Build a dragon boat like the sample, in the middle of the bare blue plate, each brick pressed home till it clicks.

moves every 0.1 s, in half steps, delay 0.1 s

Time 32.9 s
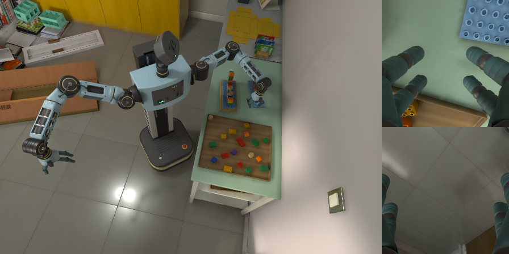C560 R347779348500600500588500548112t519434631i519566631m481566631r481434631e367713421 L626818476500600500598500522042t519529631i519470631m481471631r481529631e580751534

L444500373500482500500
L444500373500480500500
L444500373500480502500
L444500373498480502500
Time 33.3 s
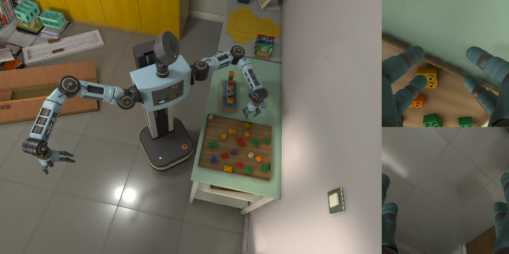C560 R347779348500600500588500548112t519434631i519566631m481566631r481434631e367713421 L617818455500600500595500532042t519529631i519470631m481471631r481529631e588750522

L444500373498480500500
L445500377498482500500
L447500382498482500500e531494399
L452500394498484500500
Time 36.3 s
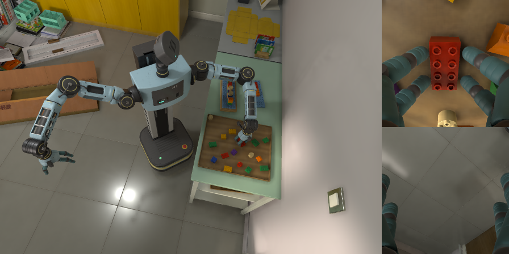C560 R347779348500600500588500548112t519434631i519566631m481566631r481434631e367713421 L602829413500600501587499550028t519523630i519479630m481479630r481522630e596753486

Lt500492498i500512497m500511497r500487497
L500502502t500482493i500528488m500528488r500471488
L500490502t500476488i500539478m500538479r500462479
L500474504
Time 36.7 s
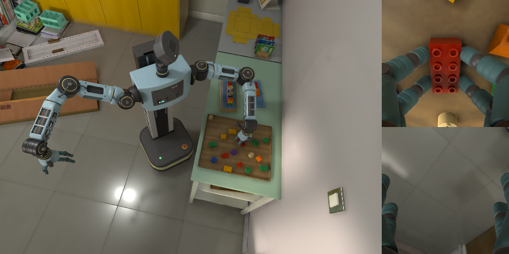C560 R347779348500600500588500548112t519434631i519566631m481566631r481434631e367713421 L602830413501600501587499550025t519520630i519479631m481479630r481521631e596753486

L505454516r500464480
L513440531500504500500
L526442560500510500500i500538478m500537479
L540452587500514500500
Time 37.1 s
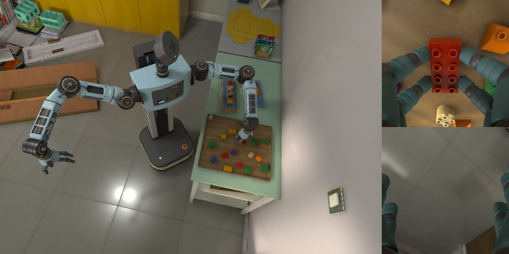C560 R347779348500600500588500548112t519434631i519566631m481566631r481434631e367713421 L604822417501600500588499548025t519520630i519479631m481479630r481520630e596751492

L550468610500518500500
L555484623500520502500
L558494629500520502500
L558500629502520500500
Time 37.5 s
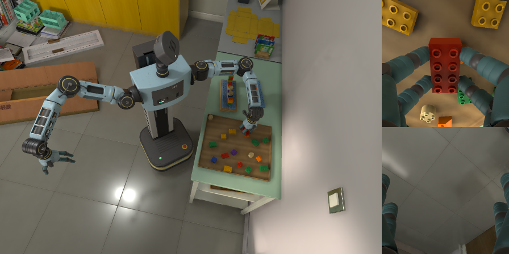C560 R347779348500600500588500548112t519434631i519566631m481566631r481434631e367713421 L612818436500600500592500539025t519520630i519479630m481479630r481520630e593750509

L558502629502520500500
L558502629502520500500e459502584
L558502631502520500500e455504578
L558500631500520500500e454508572
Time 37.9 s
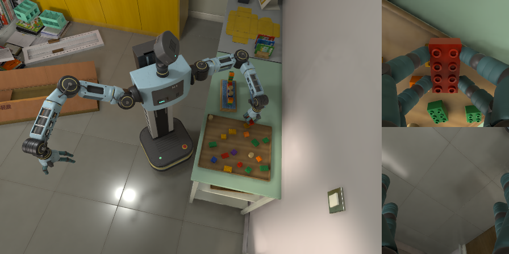C560 R347779348500600500588500548112t519434631i519566631m481566631r481434631e367713421 L621818454500600500596500529025t519520630i519479630m481479630r481520630e587750523

L558500629500520500500e458506564
L558502629500520500500e461504554
L558504629502522500500e464502545
L556504629502522498500e469502537
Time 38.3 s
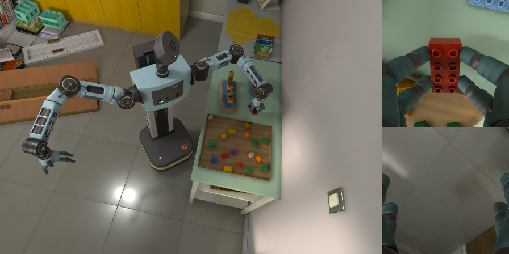C560 R347779348500600500588500548112t519434631i519566631m481566631r481434631e367713421 L631818475500600499598500518025t519520630i519479630m481479630r481520630e581751533

L553504624502520498500e473504531
L551506614502518498500
L543508597502514500500
L535512577502510500500
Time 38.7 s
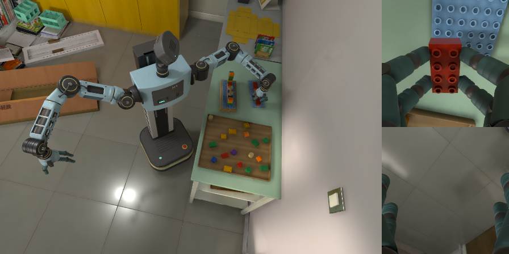C560 R347779348500600500588500548112t519434631i519566631m481566631r481434631e367713421 L640819496500600500600500506025t519520630i519479630m481479630r481520630e577751537

L523516550
L512520527
L505518510
L500514502
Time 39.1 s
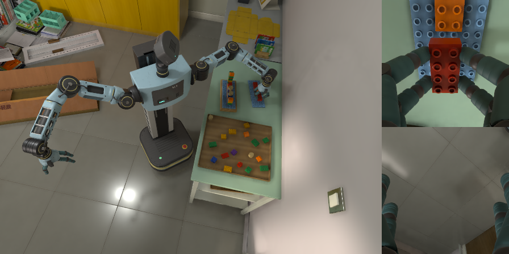C560 R347779348500600500588500548112t519434631i519566631m481566631r481434631e367713421 L643822503500600500600500504025t519520630i519479630m481479630r481520630e577751537

hold
hold
hold
hold
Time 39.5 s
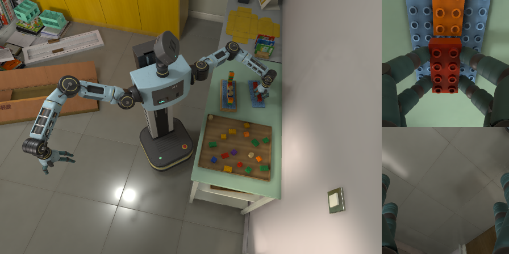C560 R347779348500600500588500548112t519434631i519566631m481566631r481434631e367713421 L643823503500600501600500504025t519520630i519479630m481479630r481520630e577751537

hold
hold
hold
L498500498t500478490m500537478r500464479
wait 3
L502504500498502500500
L504508498498504500500
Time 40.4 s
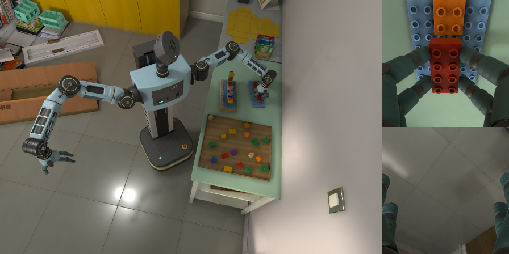C560 R347779348500600500588500548112t519434631i519566631m481566631r481434631e367713421 L643823502500600500600500504025t519520630i519479630m481479630r481520630e577751537

L504512498
L504512500
L500514502
L500514504
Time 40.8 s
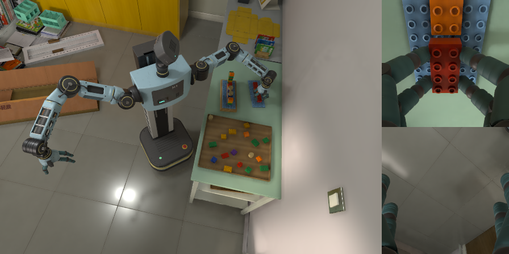C560 R347779348500600500588500548112t519434631i519566631m481566631r481434631e367713421 L644825502500600500600500502025t519520630i519479630m481479630r481520630e578751536

L498514502
L500512502
L500510500
L500510502
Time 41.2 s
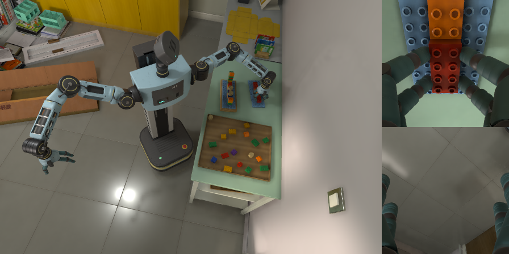C560 R347779348500600500588500548112t519434631i519566631m481566631r481434631e367713421 L644827502500600500600500502025t519520630i519479630m481479630r481520630e578751536

L498510502
L498510502
hold
hold
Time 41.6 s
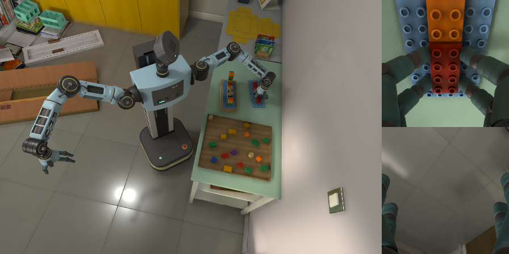C560 R347779348500600500588500548112t519434631i519566631m481566631r481434631e367713421 L644829502500600500600500502025t519520630i519479630m481480630r481521630e578751535

hold
L500500502
L500494502
hold
hold
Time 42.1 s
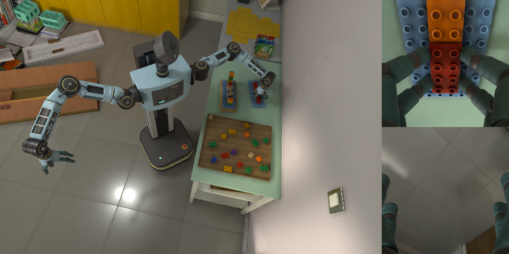C560 R347779348500600500588500548112t519434631i519566631m481566631r481434631e367713421 L644828503500600500600500502025t519520630i519480630m481480630r481521630e578751536

L498500502
L498504502t500478491
L500508500
L500508500
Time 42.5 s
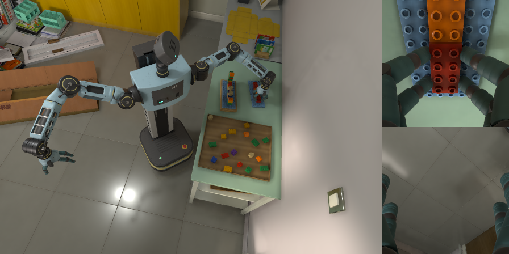C560 R347779348500600500588500548112t519434631i519566631m481566631r481434631e367713421 L644829503500600500600500502025t519520630i519480630m481480630r481521630e578751536

L500506500
hold
hold
L500514500
L500520500
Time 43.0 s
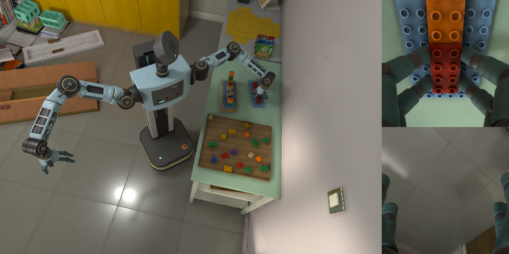C560 R346779348500600500588500548112t519434631i519566631m481566631r481434631e367713421 L644829503500600500600500502025t519520630i519480630m481480630r481521630e579751535

L500528500e502508496
L500534502
Lt500476489i500536479m500536480
hold
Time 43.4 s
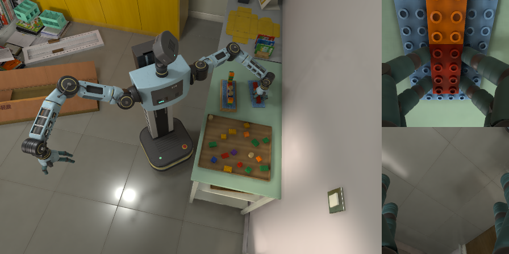C560 R346779348500600500588500548112t519434631i519566631m481566631r481434631e367713421 L643830503501600500600499502024t519521630i519480630m481481629r481521630e579752535

hold
hold
L500514500
L500502500t500482493i500528487m500528487r500471487
L500498500t500494498i500510497m500510497r500489497
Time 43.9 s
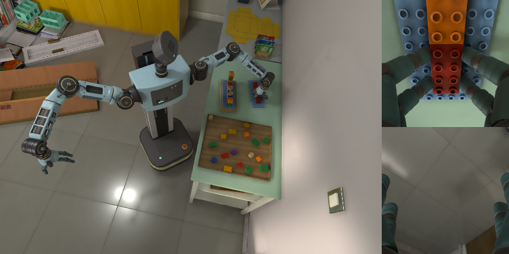C560 R346779348500600500588500548112t519434631i519566631m481566631r481434631e367713421 L643830503501600500600499502025t519521629i519480630m481480630r481521630e579752535

L500498500t500501500i500499500m500499500r500501500
Lt500503500i500497500m500497500r500503500
L498496500t500504500i500496500m500496500r500505500
L498484500
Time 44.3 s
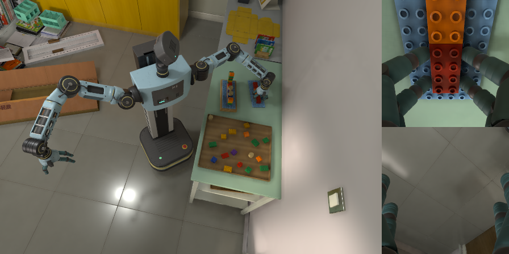C560 R347779348500600500588500548112t519434631i519566631m481566631r481434631e367713421 L643829503500600500600500502031t519524630i519477630m481477630r481525630e578752536

L498470500t500502500i500497500m500497500
L491454493500502500500t500502500i500497500m500497500r500502500
L480446480500506500500t500503501i500497501m500496501r500502501
L460450453500518500500i500497501
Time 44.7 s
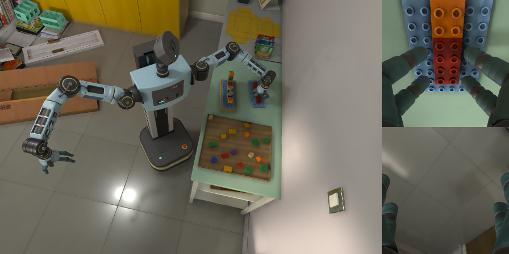C560 R347779348500600500588500548112t519434631i519566631m481566631r481434631e367713421 L642823502500600500600500501038t519527630i519473630m481473630r481528630e577751537

L438460431500528500500r500502501e483500516
L420474411500538500500r500501500e491504509
L409486400500544500500t500501501i500499500m500499500e493504507
L404494394500546502500e506500495
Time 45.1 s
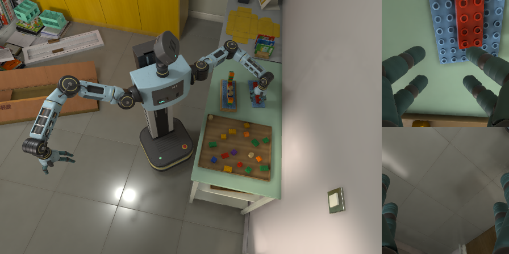C560 R347779348500600500588500548112t519434631i519566631m481566631r481434631e367713421 L629818487501600500598499480042t519529631i519471631m481471631r481529631e575751539

L402500392500548502500e513500487
L402502390498548502500
L402502390498548502500
L400502391498548502500
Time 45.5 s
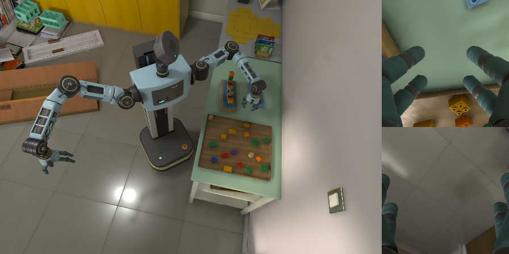C560 R347779348500600500588500548112t519434631i519566631m481566631r481434631e367713421 L616818471501600500591499458043t519530631i519471631m481471631r481529631e577751537

L400502393498548502500
L400502393498548502500
L402502392498548502500
L400502391500548502500
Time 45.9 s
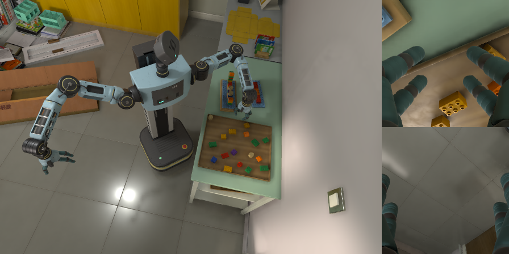C560 R347779348500600500588500548112t519434631i519566631m481566631r481434631e367713421 L598818452501600500574499433043t519530631i519471631m481471631r481529631e585750528

L400502391500548502500
L400502393498548502500
L402502392498546502500
L402502392498546500500e537500372
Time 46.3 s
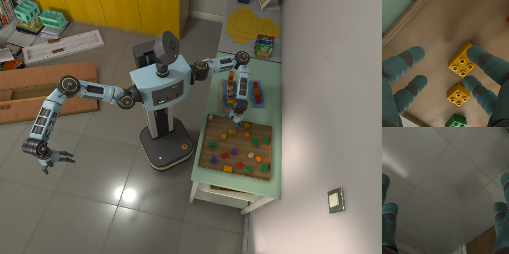C560 R347779348500600500588500548112t519434631i519566631m481566631r481434631e367713421 L584818436500600500556500417043t519530631i519471631m481471631r481529631e593750511

L402502392498546500500e526498363
L404500396498546500500e516494364
L411500404498544502500
L422500415498536502500
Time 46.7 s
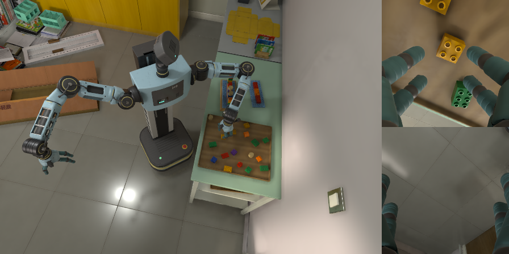C560 R347779348500600500588500548112t519434631i519566631m481566631r481434631e367713421 L568819419501600500534500406043t519530631i519471631m481471631r481529631e596750488

L435500430498528500500
L451500448498518500500
L467500467
L482500482
